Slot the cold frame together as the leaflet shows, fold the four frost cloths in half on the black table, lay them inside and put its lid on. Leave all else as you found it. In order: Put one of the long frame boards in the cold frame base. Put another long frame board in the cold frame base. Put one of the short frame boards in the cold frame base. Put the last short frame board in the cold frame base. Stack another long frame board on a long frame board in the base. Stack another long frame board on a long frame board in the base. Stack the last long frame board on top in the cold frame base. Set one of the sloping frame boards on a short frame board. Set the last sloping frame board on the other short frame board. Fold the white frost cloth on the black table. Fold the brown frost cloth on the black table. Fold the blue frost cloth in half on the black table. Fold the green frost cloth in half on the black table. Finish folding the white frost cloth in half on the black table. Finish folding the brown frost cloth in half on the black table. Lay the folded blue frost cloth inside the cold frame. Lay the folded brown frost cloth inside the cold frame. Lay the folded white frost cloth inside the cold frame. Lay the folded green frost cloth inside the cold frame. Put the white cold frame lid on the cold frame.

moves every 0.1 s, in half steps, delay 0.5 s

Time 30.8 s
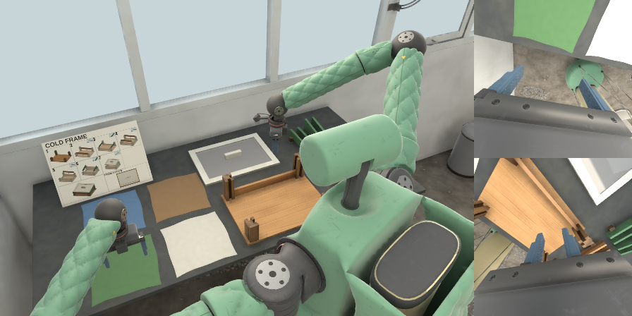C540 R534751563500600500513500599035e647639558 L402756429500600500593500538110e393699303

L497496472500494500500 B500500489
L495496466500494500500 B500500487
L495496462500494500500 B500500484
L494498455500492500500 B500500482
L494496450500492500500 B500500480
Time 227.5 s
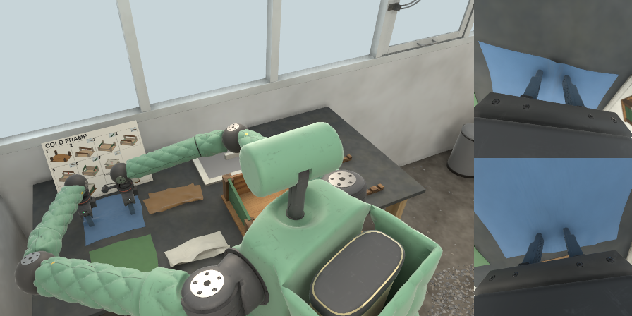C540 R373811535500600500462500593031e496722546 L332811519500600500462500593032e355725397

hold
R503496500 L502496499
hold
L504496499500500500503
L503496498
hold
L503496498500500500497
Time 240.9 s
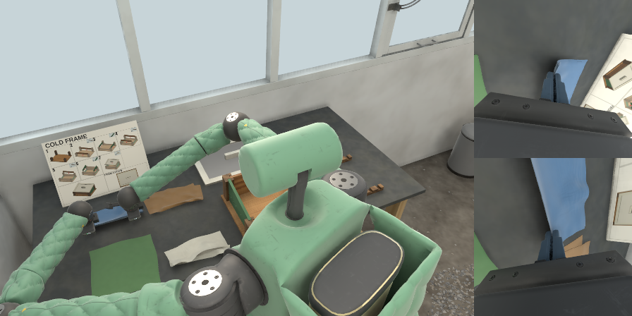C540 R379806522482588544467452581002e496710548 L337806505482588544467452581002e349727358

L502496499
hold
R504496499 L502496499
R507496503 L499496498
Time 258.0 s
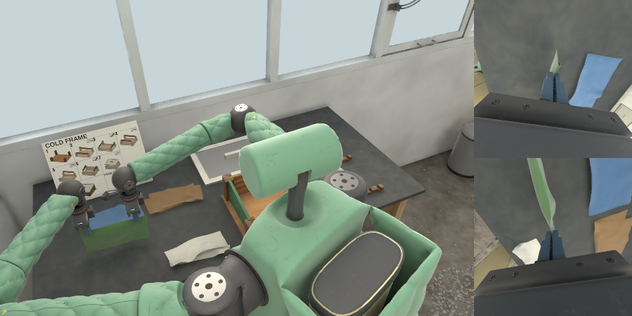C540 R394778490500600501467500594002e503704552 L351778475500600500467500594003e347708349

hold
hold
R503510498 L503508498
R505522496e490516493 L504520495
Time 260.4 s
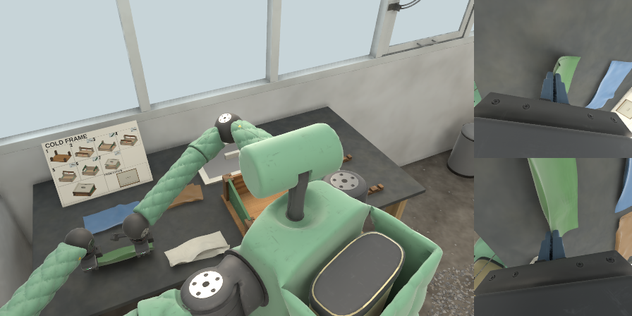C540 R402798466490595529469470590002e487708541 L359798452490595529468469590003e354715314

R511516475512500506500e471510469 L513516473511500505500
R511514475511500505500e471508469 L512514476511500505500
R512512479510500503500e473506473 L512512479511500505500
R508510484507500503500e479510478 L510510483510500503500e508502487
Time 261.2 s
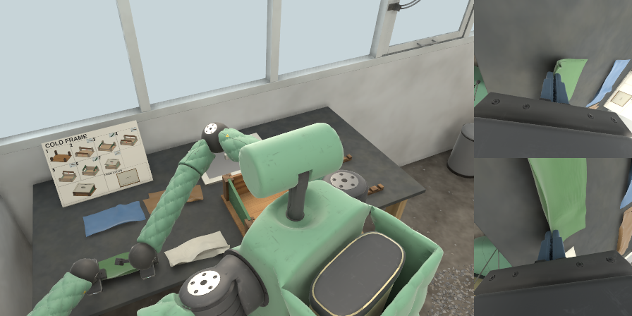C540 R406807456484588545471452583002e476711531 L363806441484588545471452583003e360716298

hold
R502496499
hold
R502496499
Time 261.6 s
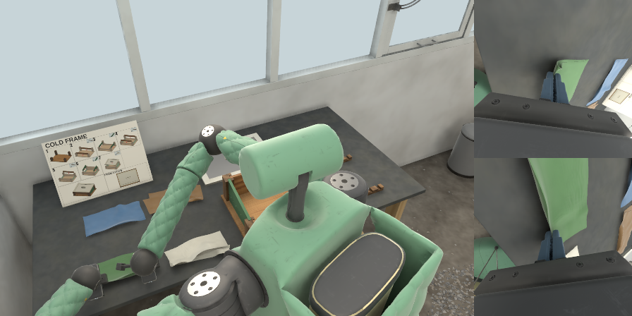C540 R406807455484587547471450582002e474711529 L364807440484586548471450582003e361715297

R502496499
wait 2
R503496500500500500518 L502496499500500500517
R503494500500500500521 L503494498500500500521
R504486495 L504486495
R506478491500500500510 L507476493498500501526
R508468487 L508468487
R508464487497500500500 L508464487496500498500
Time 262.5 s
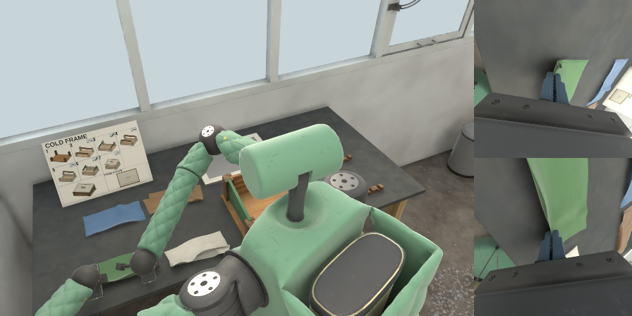C540 R406807454484587547471450582002e474711529 L363807440484587547471450582003e361715296

R506464488490500497500 L505464489489500495500
R504470495484500495500 L506468495484500495500
R503476500480500492500 L504476499481500494500
R501480502477500492500 L504480502478500494500
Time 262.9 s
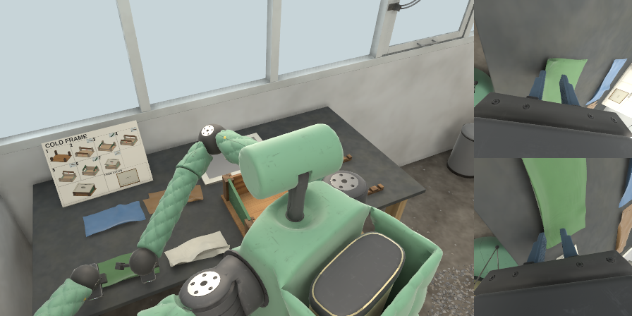C540 R406804453484587547471451582029e474709529 L364804439483587547471450582029e362713294

R501482502478500494500 L501482502477500492500
R503482500480500492500 L501480502477500492500
R503480500480500492500 L502480499480500492500
R502480499478500494500e524514520 L503480500480500492500
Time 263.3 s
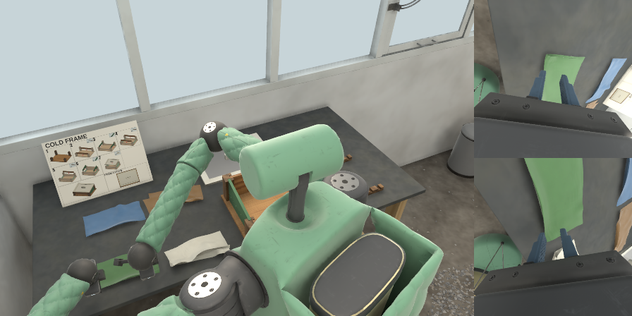C540 R407798451486591540470458586029e478709533 L365798437486591540470458586029e361712296

R503480500478500494500e524512520 L501480502478500494500
R503480500480500492500 L502480503478500494500
R503482500480500492500 L504480502480500492500
R501482502480500492500 L502482499480500492500
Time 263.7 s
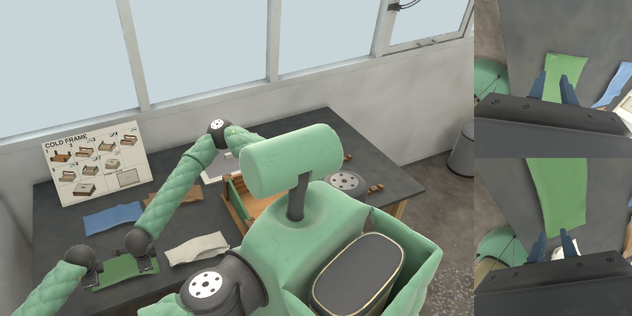C540 R407795452491596525468474591029e484711538 L364795437491597525468474591029e358711302

R503486500484500495500 L503486500484500495500
R503490500490500497500 L503488500490500497500
L503492500494500499500
R502494499
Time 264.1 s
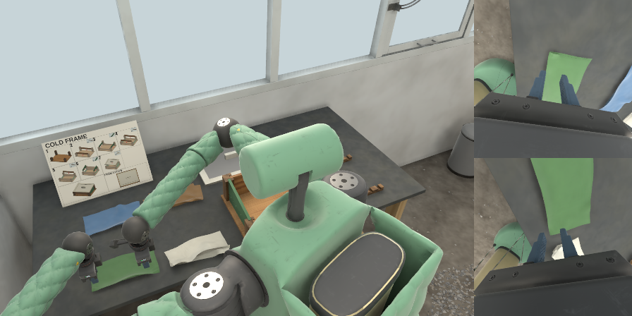C540 R407791452496599510467489594029e489713542 L364791437496599510467489594029e355711310

R502496499500500500500
hold
hold
hold
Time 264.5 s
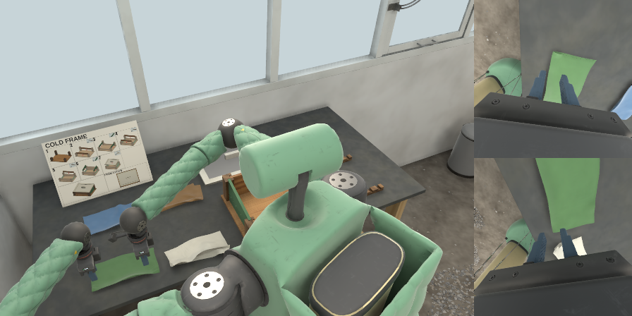C540 R407789452500600500467500594029e491715544 L364789438500600500467500594029e353711314

hold
R504498499
hold
hold
R503496500
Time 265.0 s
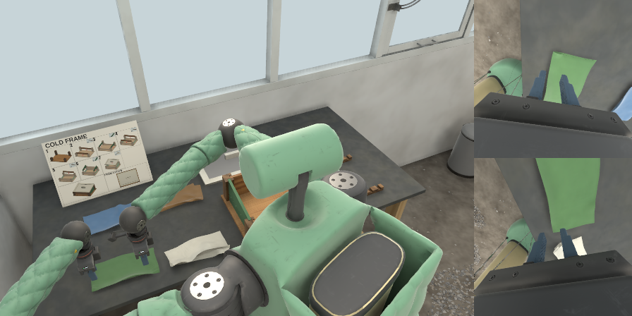C540 R407789452500600500467500594029e491715544 L364789438500600500467500594029e353711314

hold
R508496504500500500503 L508496501500500500503
R520498510 L519496509
R537498520500498500505 L536496519500498500505
R552498531 L554496527e488506541
R568496542500498500503 L571498537500496500503e484508553
R580496549500496500500 L583496543
R587498553500496500503e582496549 L590496549500496500503
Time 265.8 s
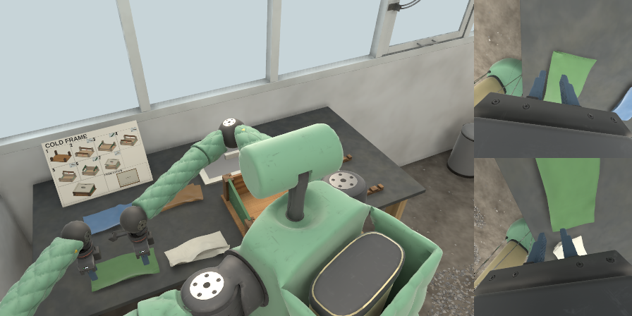C540 R408789453500600500467500594030e493715545 L366789438500600500467500594030e353711315

R589498552500496500500e582490545 L590496549500496500500
R590496553500496500503 L591498548500496500503
R589498552500496500500 L590498546500496500500
R589498554499496498503 L594496548502496499503
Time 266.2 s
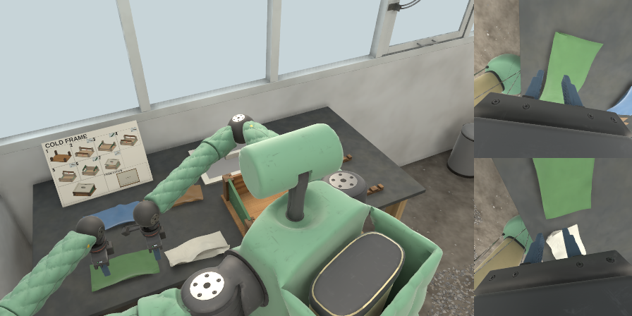C540 R421789461500600500465500594037e505714553 L379789445500600500465500594037e350713325

R590498553499496498500e599492535 L594498548500496500500e496520597
R589498554500496500503 L593498546500496500504e499516602
R586500551500496500500 L588500547500496500500
R582512549502496499503 L584512545502496499500
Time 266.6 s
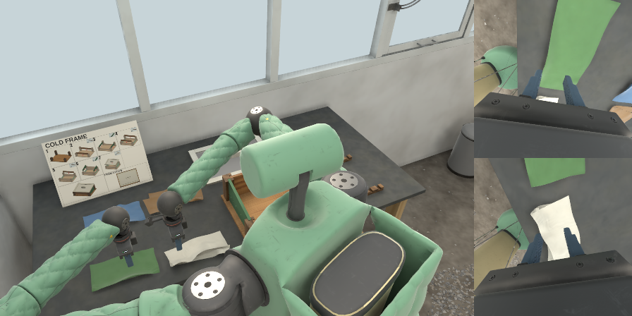C540 R439789472499600500462500593043e524712562 L397789455500600500462500593043e348717341

R573528543 L575528539
R555544532500498500500 L556544529500498500500
R537556520 L537556517500498500500
R519552509e513522498 L517552507500498500503
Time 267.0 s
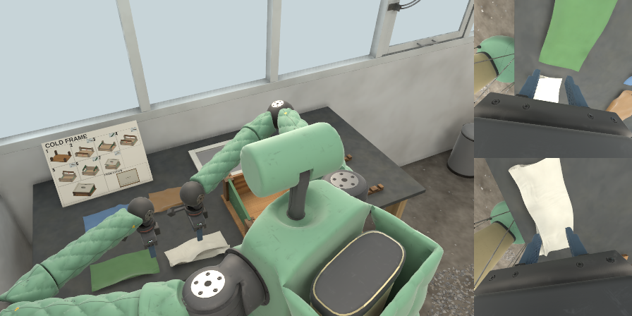C540 R457789483499600499460500592049e546710569 L416789465500600500459500591050e348720360

R507540503e498516497 L507538500
R500522497e492514496 L502520499
R500508497e496510498 L500508497
Re496504498
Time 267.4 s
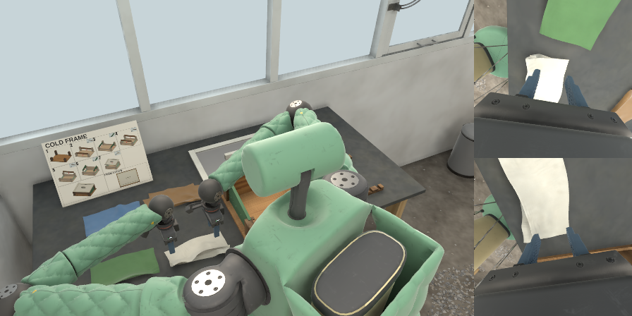C540 R469798490499600499458500591052e562715571 L428798471500600500458500591050e351728373

hold
hold
L502498499
hold
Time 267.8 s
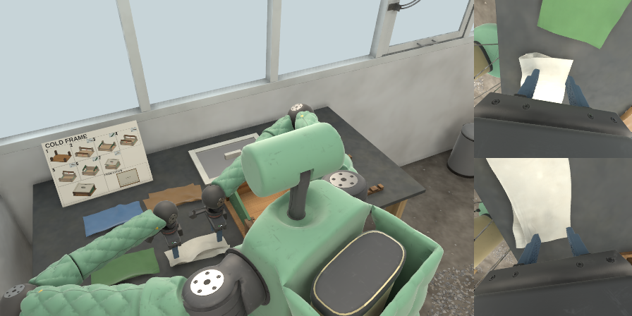C540 R470804490500600500458500591052e562717570 L429804472500600500457500590053e351731374

hold
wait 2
R500498497 L500498497
hold
hold
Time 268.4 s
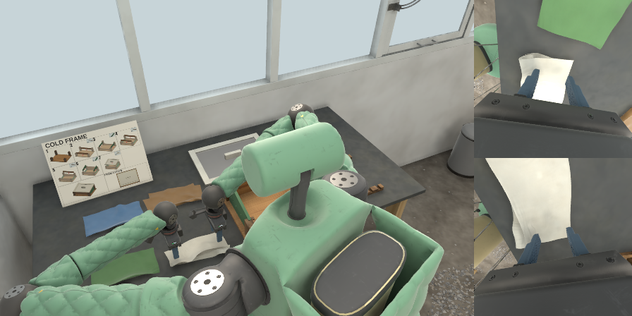C540 R470804491500600500458500591052e562717570 L429804472500600500457500590053e351731374

hold
R502506496 L503506498
R502514496 L504514495
R504522495 L504522495
R504522495 L502522496
R502520496 L502518496
R500514497 L502512499
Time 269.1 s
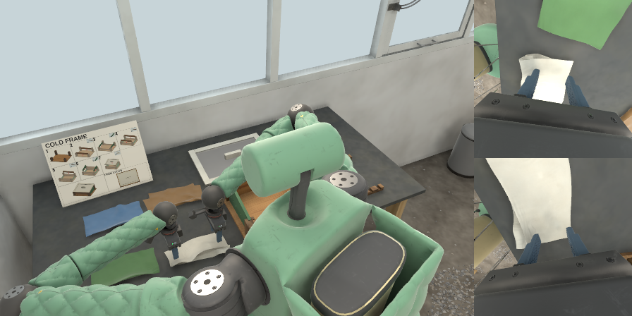C540 R470804490500600500458500591052e562717570 L429804471500600500457500591053e351732374

R502510499 L502510499
R502506499 L502508499
R502504499
L502502499500500500497
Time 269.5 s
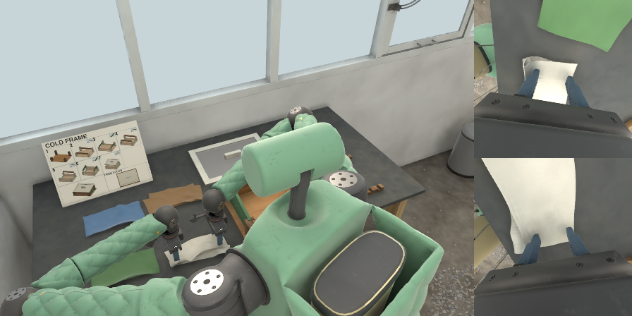C540 R470809490500600500458500591052e561720570 L429809471500600500458501591053e352734373

L502502499500500500496
L502502499500500500509
Le499496506
hold
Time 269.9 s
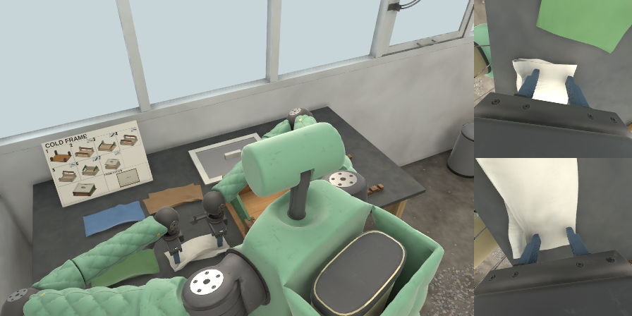C540 R470811490500600500458500591051e561721569 L429811471500600500458500591053e352735374

L502502499500500500490
hold
L500502497500500500510
L500502497500500500509
hold
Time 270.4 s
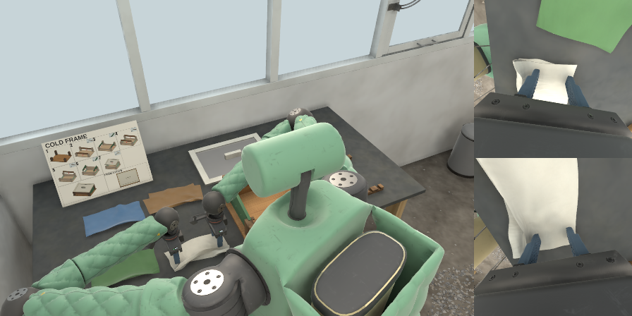C540 R470811490500600499458500591052e561721569 L429811471500600500458500591052e352734374

hold
hold
hold
R502502499502498499490 L502502499500500500490
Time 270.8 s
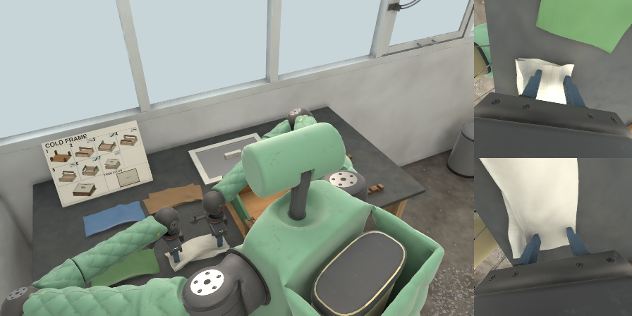C540 R470811490500600499458501591052e561721570 L429811471500600500458500591048e352734374

R502502499502498499490 L502502499500500500490
R502502499500500500490 L500502497500500500496
R500502500501502502496
hold
L503502498
R500502500500500500490 L503502498500500500490
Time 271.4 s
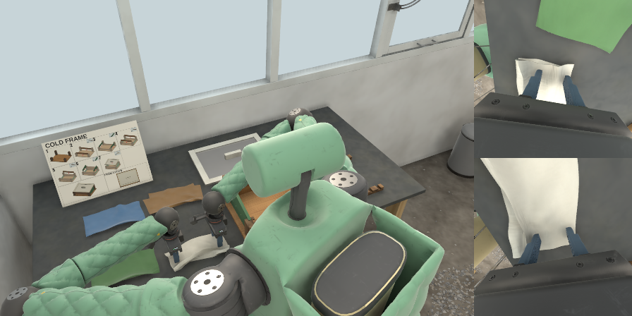C540 R470811489501600499457501590042e560721569 L429811471500600500458500591042e352734374

hold
R502502499501500502497 L500502497500500500497
hold
hold
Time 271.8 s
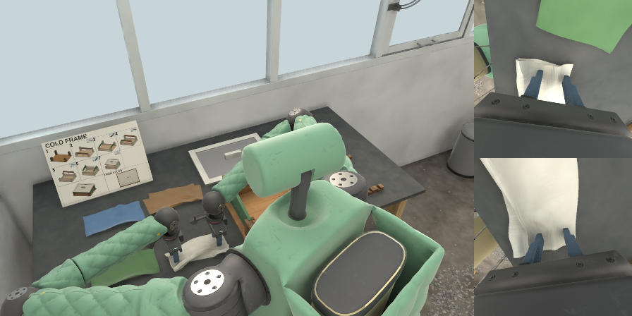C540 R470811489500600499458501591039e561721569 L429811471500600500458500591039e352734374

hold
hold
R501502502502500499490 L500502497500500500490
L500502497500500500490
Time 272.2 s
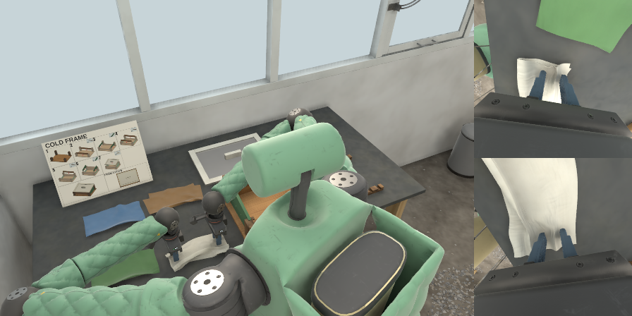C540 R470811489500600499458501591027e561721569 L429811471500600500458500591028e352734374

R500502500501500502497 L502502499500500500496
hold
hold
hold
R500502500500500500492 L503502498500500500492
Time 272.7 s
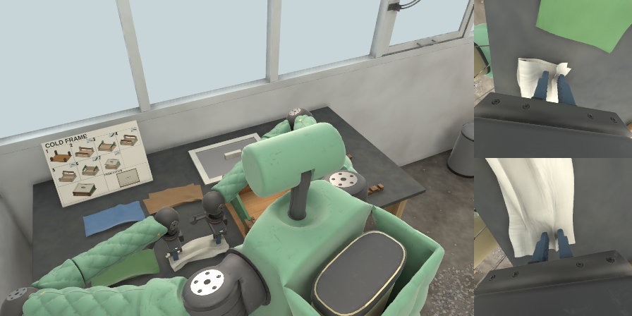C540 R470811489501600499458501591018e560721569 L429811471500600500458500591019e352734374

R500502500500500500492 L503502498500500500492
L502504496
hold
hold
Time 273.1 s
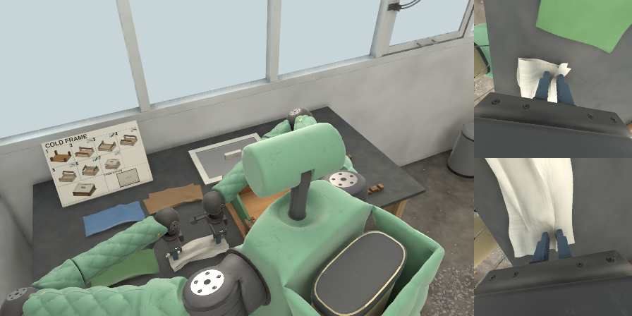C540 R470811489500600499458501591016e561721569 L429811471500600500458500591015e352734374

R502502499
hold
hold
hold
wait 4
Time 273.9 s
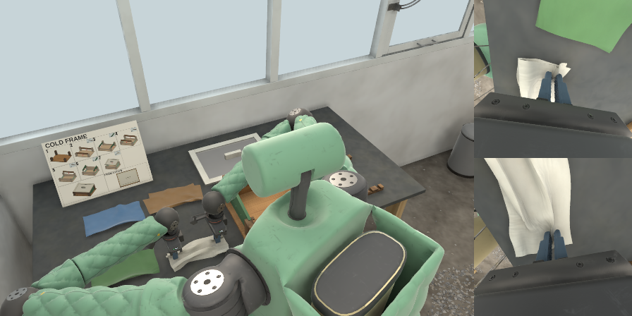C540 R470811489500600499458501591007e561721569 L429811471500600501458499591008e352734374

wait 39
R502490499 L502492496
R502478499 L502480496
R500466500501500502495 L502466499499500498495
R500458500 L501456502
R501452502 L500450503
R501448504e504468505 L501448504
R496446508e501464504 L497446507
R496444508 L497444510
R496442508 L497442510
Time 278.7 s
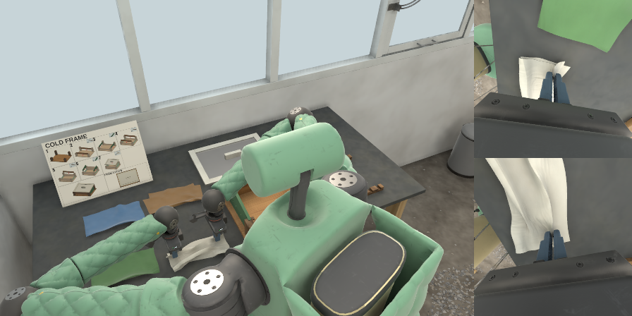C540 R470807490500600499458500591002e561720570 L429807471500600500458500591005e352732373

R497444510 L497444510
R497444510 L496444508
R497446507 L496444508
R496454505 L499454506e498476511
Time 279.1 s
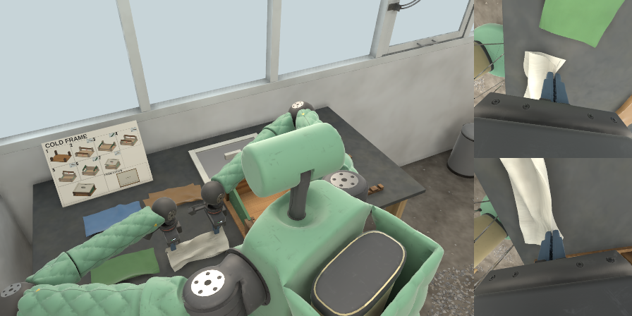C540 R469796491499600500458500591002e563711571 L428796472500600500458500591002e350726374

R498466504 L500468503
R500482503 L500482503
L500492500
R502498499
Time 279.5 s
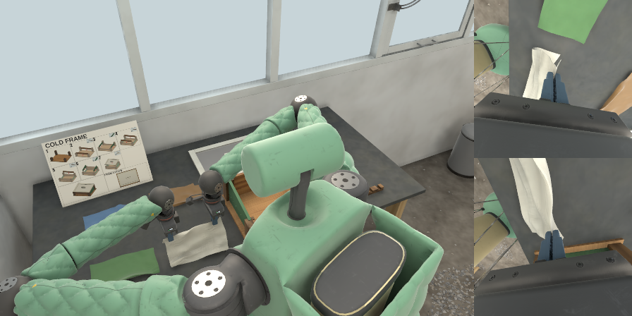C540 R468784493499600500458500591002e564705571 L427784474501600500458500591002e349721376

hold
hold
hold
hold
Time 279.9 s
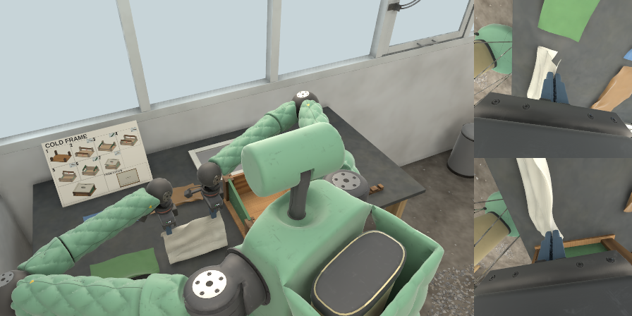C540 R468779494500600500458500591002e565703572 L427779475500600500458500591002e349718377

hold
hold
hold
hold
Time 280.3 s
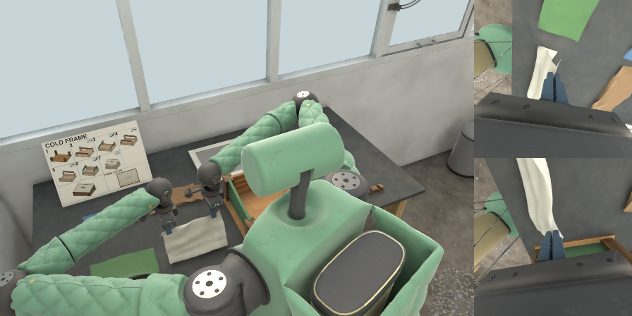C540 R468779494500600500458500591002e565703572 L427779475500600500458500591002e349718376

hold
R504488492 L504488492
R505476484 L508476484
R510464476e486480498 L510464476
R512456469 L511456470
R513452466 L512452469
R513452466 L514452468
R512454469 L514454468
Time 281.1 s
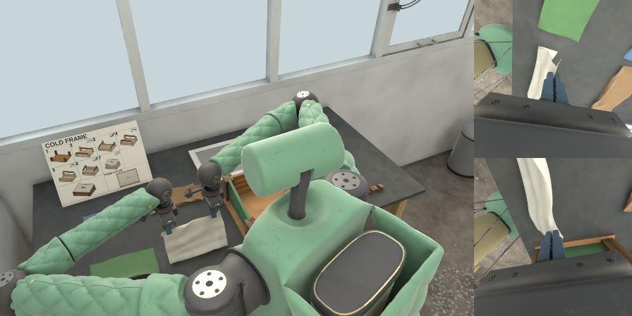C540 R468778493500600500458500591002e564702572 L427777474500600500458500591002e349717376

R514458468 L514456468
R515460467 L515460467
R516464464 L516464464
R517468463 L517468463
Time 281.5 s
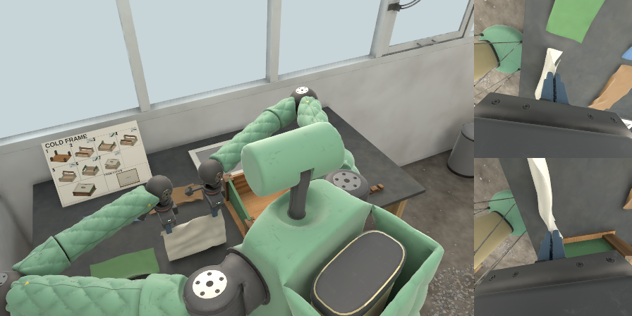C540 R470769487500600500458500591002e562696571 L429769469500600500458500591002e348713372

R517472463e479482495 L517472465e497486485
R517478468 L518478470e500484493
R514482478 L514482478e500492493
R511490487499500498500 L509488486
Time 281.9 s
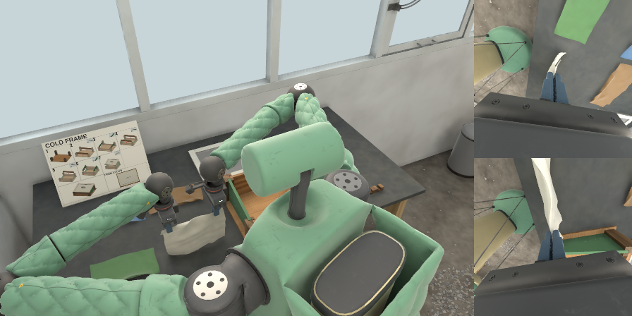C540 R473761481500600500458500591002e559692571 L432761462500600500458500591002e347709369

R504496495
hold
hold
hold
